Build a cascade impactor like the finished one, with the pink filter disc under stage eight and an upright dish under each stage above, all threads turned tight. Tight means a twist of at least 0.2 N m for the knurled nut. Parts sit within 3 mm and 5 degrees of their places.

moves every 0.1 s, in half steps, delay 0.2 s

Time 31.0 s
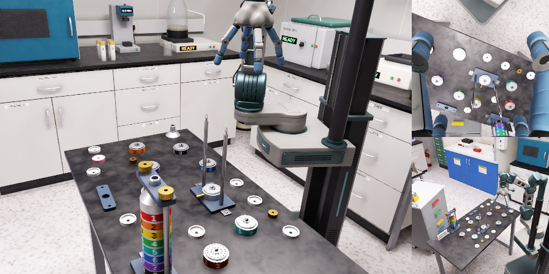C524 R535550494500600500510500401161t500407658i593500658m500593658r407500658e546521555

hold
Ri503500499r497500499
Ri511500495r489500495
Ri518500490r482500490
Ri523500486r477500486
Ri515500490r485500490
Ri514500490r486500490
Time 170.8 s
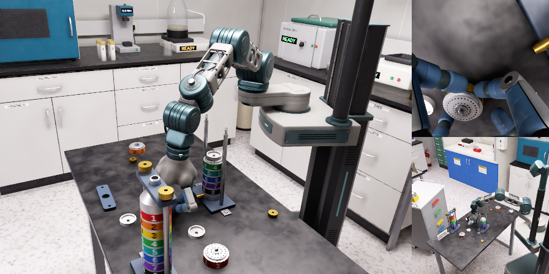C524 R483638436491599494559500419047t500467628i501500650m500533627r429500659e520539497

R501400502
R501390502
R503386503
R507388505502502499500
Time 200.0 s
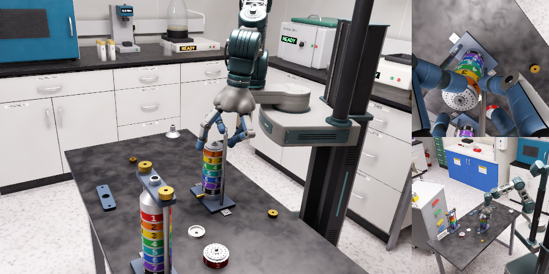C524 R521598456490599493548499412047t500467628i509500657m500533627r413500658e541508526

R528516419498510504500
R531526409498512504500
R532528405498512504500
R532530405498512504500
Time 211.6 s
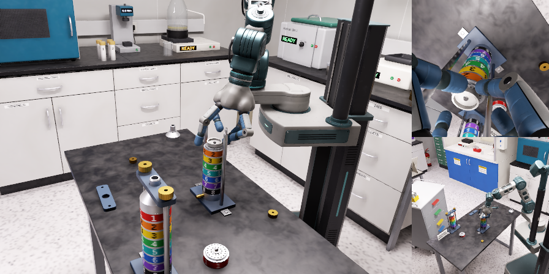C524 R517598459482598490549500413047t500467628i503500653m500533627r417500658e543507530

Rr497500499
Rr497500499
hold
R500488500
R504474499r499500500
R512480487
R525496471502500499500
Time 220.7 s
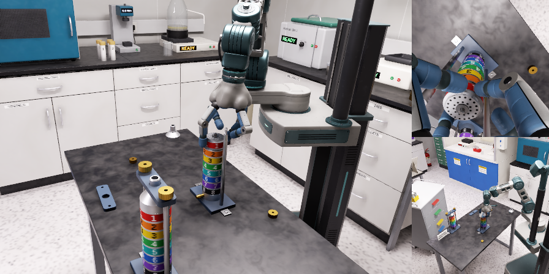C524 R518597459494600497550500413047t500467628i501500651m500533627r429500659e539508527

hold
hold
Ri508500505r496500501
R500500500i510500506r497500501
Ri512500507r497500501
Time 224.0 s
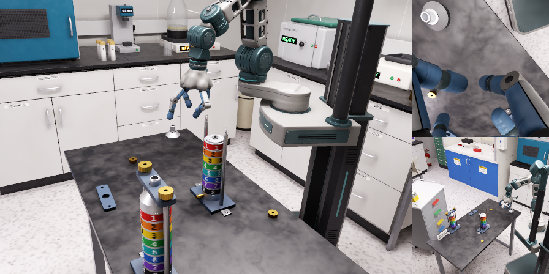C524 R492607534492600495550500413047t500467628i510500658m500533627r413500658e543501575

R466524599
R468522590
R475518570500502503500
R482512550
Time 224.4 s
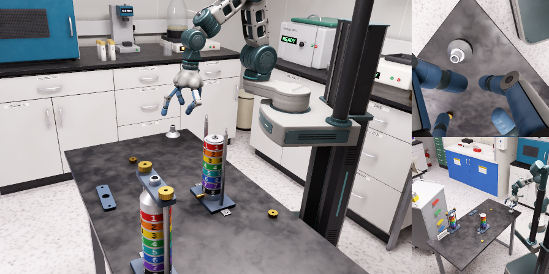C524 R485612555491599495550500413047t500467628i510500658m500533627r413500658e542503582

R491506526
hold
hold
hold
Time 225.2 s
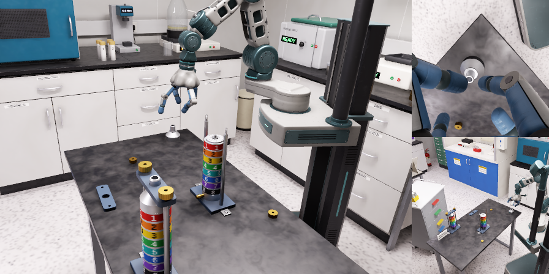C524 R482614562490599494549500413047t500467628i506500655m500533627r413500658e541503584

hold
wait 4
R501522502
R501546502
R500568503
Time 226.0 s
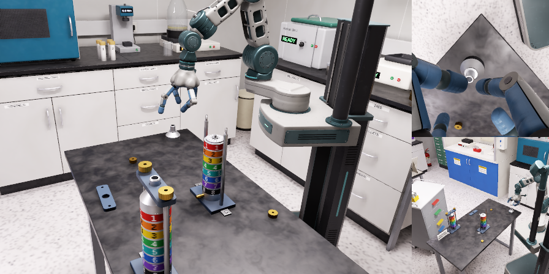C524 R482616562490599494549500413047t500467628i504500654m500533627r413500658e540503584

R500576503
R501574502500500500500
R501566502
R500554500
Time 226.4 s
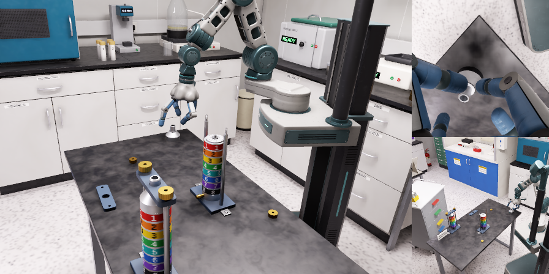C524 R482631562491599494549500413047t500467628i504500654m500533627r413500658e529508580

R500542500
R500530500
R500520500
hold
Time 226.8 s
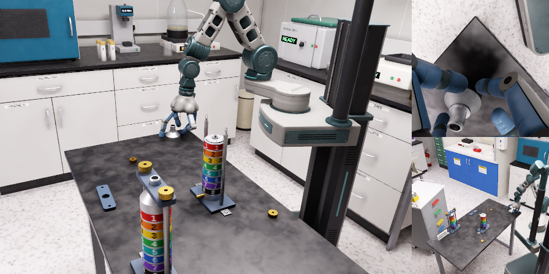C524 R482641562490599494549500413047t500467628i504500654m500533627r413500658e522513578

R500506500
hold
Ri502500502
Ri501500501r504500500
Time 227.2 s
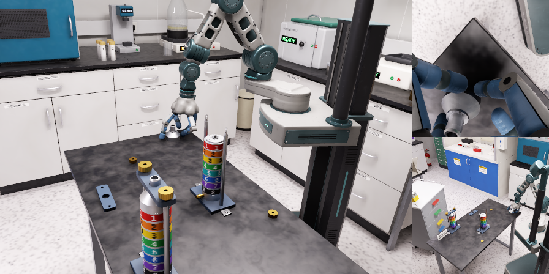C524 R483641562490599494549500413047t500467628i501500651m500533627r413500658e521513578

Ri496500496r508500502
Ri496500496r508500501
Ri496500496r508500501
Ri499500498r506500500
Ri501500500r506500500
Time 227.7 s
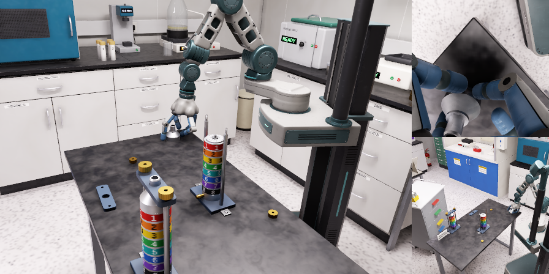C524 R482642562490599494549500413047t500467628i497500648m500533627r421500659e521513577

Ri501500501r507500500
Ri500500502r509500501
Rr510500501
R500500500i498500501r511500501
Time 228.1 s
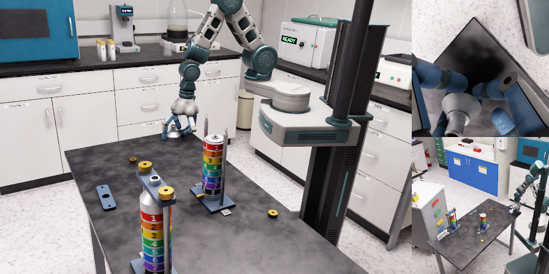C524 R482642562490599494549500413047t500467628i499500649m500533627r425500658e521513577

Ri496500499r511500501
Ri495500497
hold
hold
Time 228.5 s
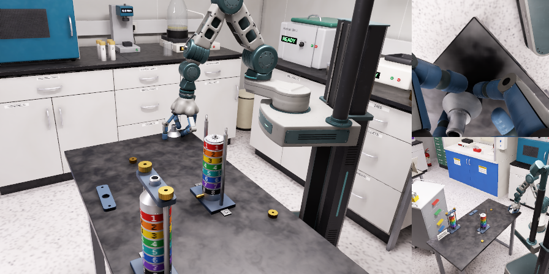C524 R482641562490599494549500413047t500467628i499500650m500533627r427500659e521513577

R500498500
R500492500
R500476500
R502462496
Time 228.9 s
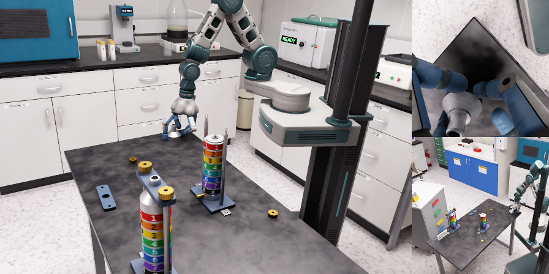C524 R483641562490599494549500413047t500467628i500500651m500533627r427500659e522513578

R510446484
R520438468
R535442445
R546450427
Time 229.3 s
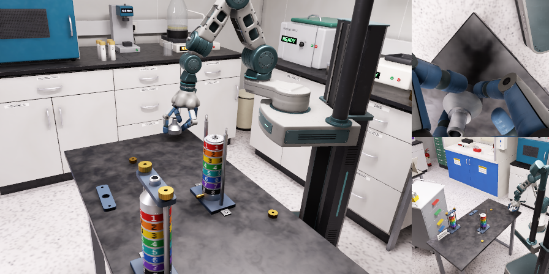C524 R485630559490599494549500413047t500467628i500500651m500533627r427500659e531507579

R551456418502500499500
R553456417
R553456417500500497500
R553456417
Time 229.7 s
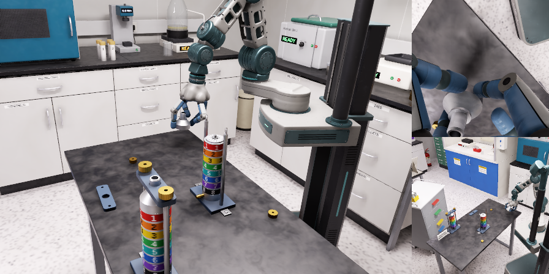C524 R495620542490599495549501413047t500467628i500500651m500533627r427500659e541502575

R551456415500498497500
R553456417
R553458417
R553458417500500497500
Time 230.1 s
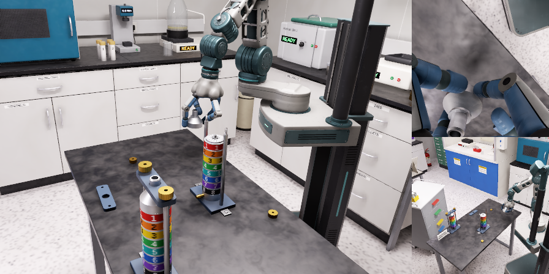C524 R506610524491599495549501413047t500467628i500500651m500533627r428500659e546501573

R551456415
R551456418
R551456418
R550456416
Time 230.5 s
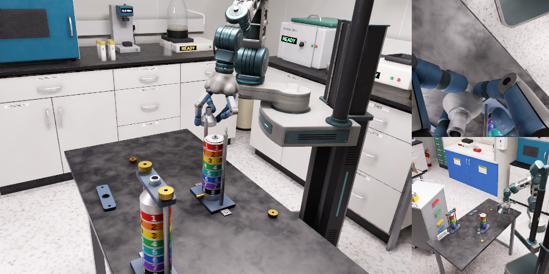C524 R517601507492600496549500413047t500467628i500500651m500533627r428500659e546501568

R544456413502500499500
R539456410
R529456407
R518456406499498498500
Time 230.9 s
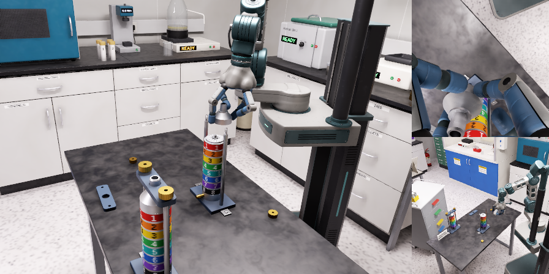C524 R527591488492600497549501413047t500467628i500500651m500533627r428500659e545501556

R501462405
R482474408500500500500e490520417
R464498426500500500500
R452518452
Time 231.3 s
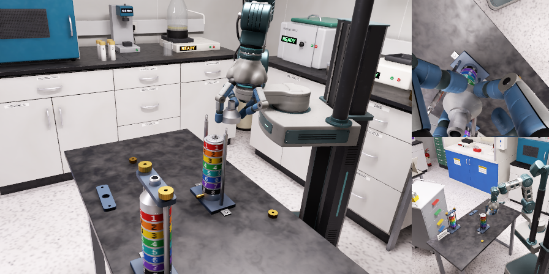C524 R528583468493600497549501413047t500467628i500500651m500533627r428500659e544503539

R454522471
R469516482
R485508492
hold
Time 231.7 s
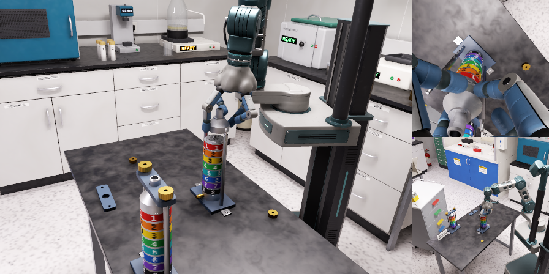C524 R519587460493600497549501413047t500467628i500500651m500533627r428500659e541507530

hold
hold
R498508501
R498516501500500497500
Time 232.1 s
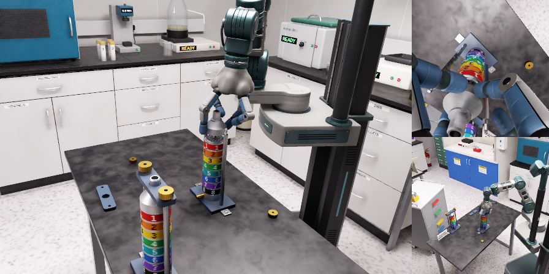C524 R519587459493600497549500413047t500467628i500500651m500533627r428500659e540507530

R498520501
R498518501
R500516500
R500512500
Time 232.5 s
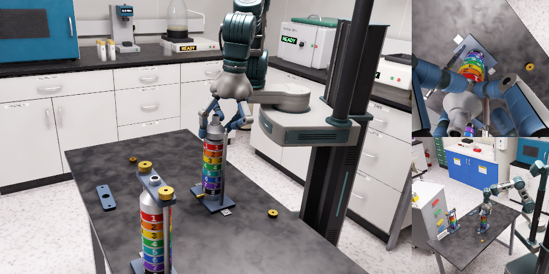C524 R518591460494600497549500413047t500467628i500500651m500533627r428500659e540508529

R500508500
R501506502
hold
hold
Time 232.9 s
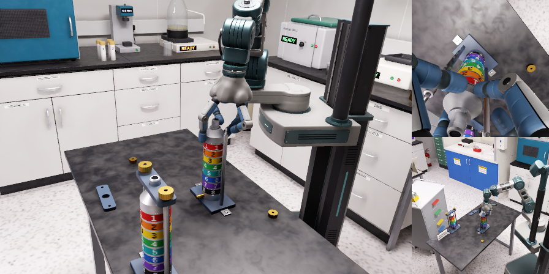C524 R518593460494600497549500413047t500467628i500500651m500533627r427500659e539508529

hold
Ri508500505r497500501
Ri510500506r498500501
Ri512500507
R500500500502500499500i507500504r496500500
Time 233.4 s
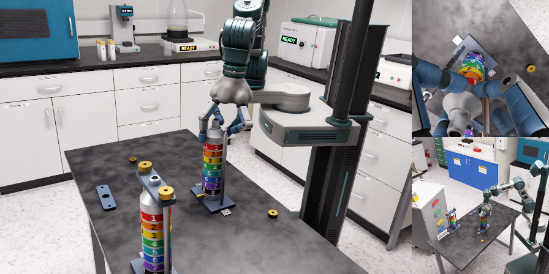C524 R518593460494600497549500413047t500467628i505500654m500533627r426500660e540508529

Ri502500502r492500499
Ri499500500r491500498
R500500500r491500498
hold
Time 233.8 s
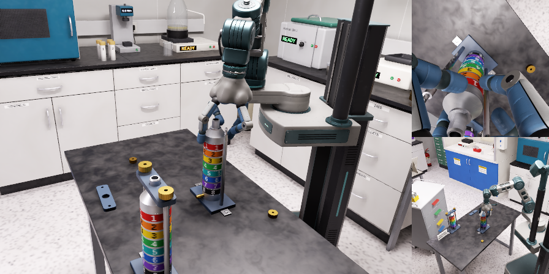C524 R518593460495600497549500413047t500467628i511500658m500533627r419500659e539508528

Rr496500499
hold
hold
R500482500
R501462502
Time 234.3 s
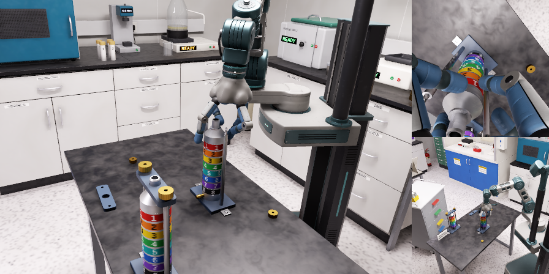C524 R518593460495600497549500413047t500467628i510500657m500533627r413500657e539508528

R499438508
R495432519500502500500
R484462550500506500500
R475502582502508499500
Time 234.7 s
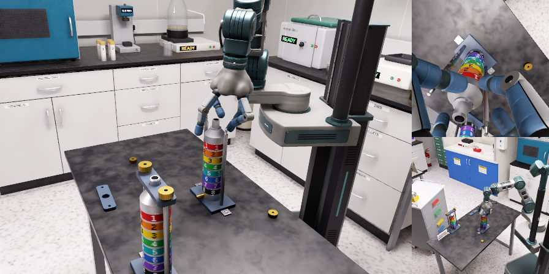C524 R518584461495600497549500413047t500467628i510500657m500533627r413500657e540506532

R469526597502508499500
R465534595500508497500
R455538590500510497500
R445540583502510499500
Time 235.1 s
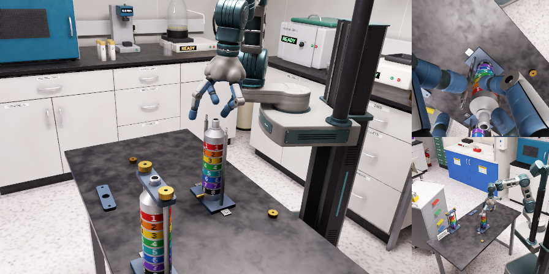C524 R513585478495600497544500410047t500467628i510500657m500533627r413500657e540503547

R430542569502510499500
R417542554502510499500
R407540539502510499500
R403538527502510499500
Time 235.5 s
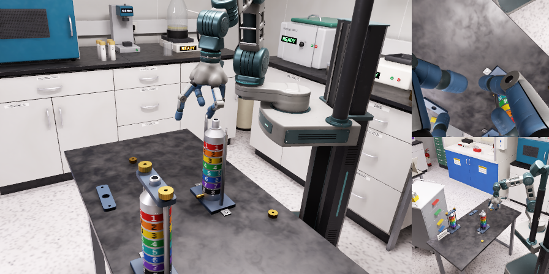C524 R500593494496600498538500407047t500467628i510500657m500533627r413500657e536504553

R399536517502510499500
R400536511500510500500
R398536510500510500500
R398536510500508500500
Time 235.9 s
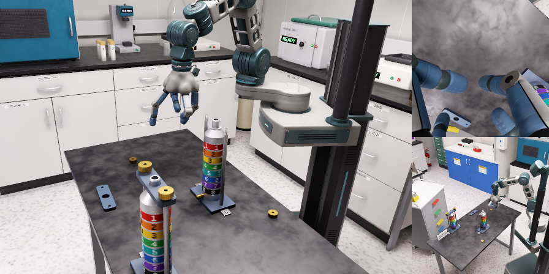C524 R479602500498600499531500405047t500467628i510500657m500533627r413500657e524509547

R398536510500508500500e434548477
R397536508500510503500e434556480
R397536508500510503500
R398536510500508500500
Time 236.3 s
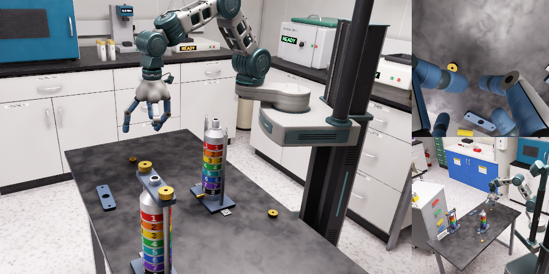C524 R457609502500600500525500403047t500467628i510500657m500533627r413500657e509520542

R403534509500508500500
R409530506498508501500
R430524504500508503500
R452518502
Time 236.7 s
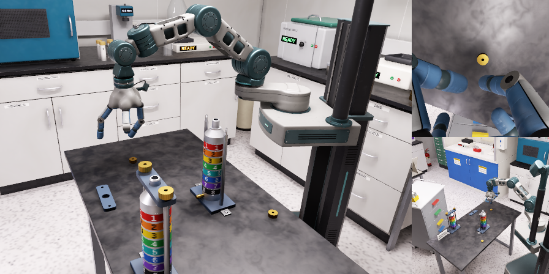C524 R436617505501600500518500402047t500467628i510500657m500533627r413500657e495534538

R475508498
hold
hold
hold
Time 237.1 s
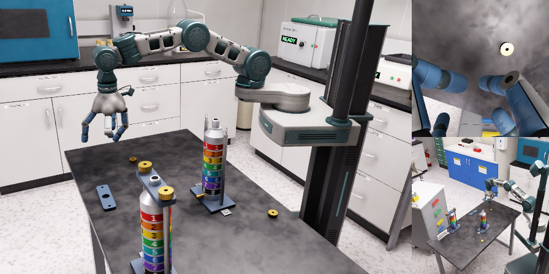C524 R427620505500600500516500401047t500467628i510500657m500533627r413500657e491541536

hold
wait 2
R499498498
hold
hold
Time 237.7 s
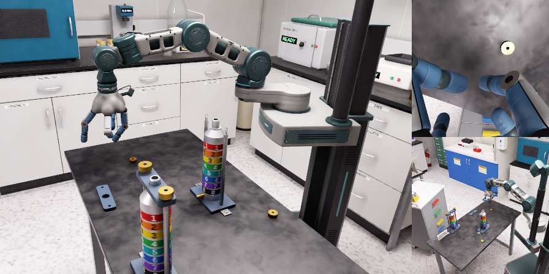C524 R427620505499600500516500401047t500467628i510500657m500533627r413500657e491540535

hold
B502500504
B507500517
B514501536
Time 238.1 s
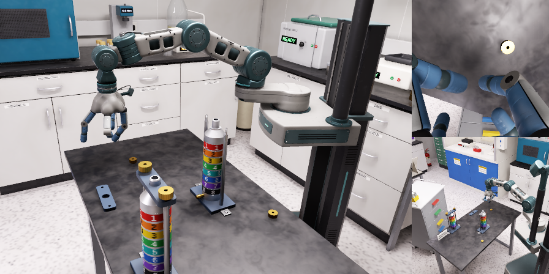C524 R427620504499600500516500401047t500467628i510500657m500533627r413500657e491540535

R500502494 B520501551
B524501559
B525501560
R500500500 B524501558
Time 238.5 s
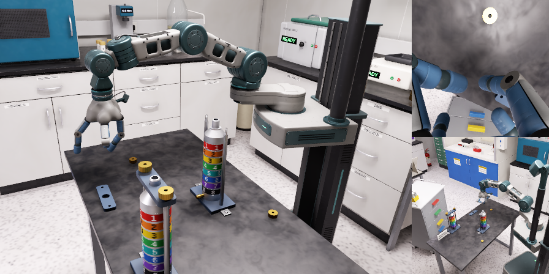C524 R429620478499600500530500405047t500467628i510500657m500533627r413500657e488540518

B520501548
B514501533
R498498504 B506500515
R498498507
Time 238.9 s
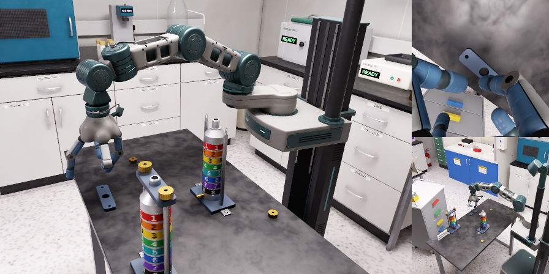C524 R435620451499600500544500410047t500467628i510500657m500533627r413500657e488541499

hold
R500500500
hold
hold
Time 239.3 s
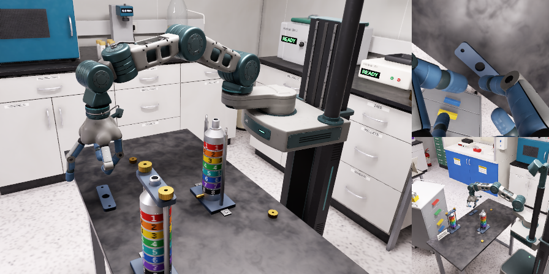C524 R435620452499600500544500410047t500467628i510500657m500533627r413500657e487540499

hold
Rt500496507i508500503m500504507r499500500
Rt500481521i533500508m500520522r497500500
Rt500463528i562500506m500543530r495500500
Rt500448520i567500500m500549523r495500500
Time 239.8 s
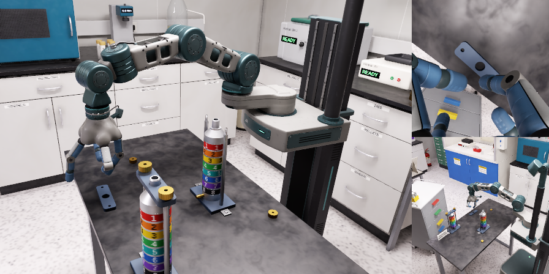C524 R435620451499600500544500410058t500461638i519500661m500538636r412500657e487540499

Rt500462509i556500492m500541510r496500500
Rm500523501
Rt500492499m500511499
Rt500496499
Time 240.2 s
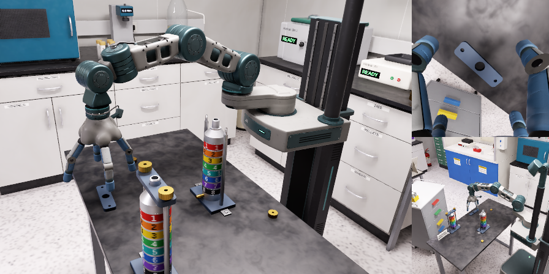C524 R435620451500600500544500410160t500410658i588500660m500589658r407500657e488540499

R500502500t500501499i498500499m500497499r504500500
R500520500t500512500i488500500m500489500r513500500
R500542500i488500500m500489500
R497558503t500511500i488500500m500489500r511500500
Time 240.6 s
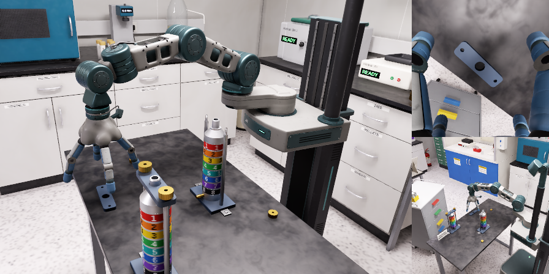C524 R435622451499600500544500410158t500411658i589500658m500588658r411500658e487541499

R497564503t500504501i493500502m500492502r507500502
R500560503t500501500i498500500m500499500r502500500
R500550500t500505500i492500501m500492501r509500501
R500534500t500517501i475500501m500476501r525500501
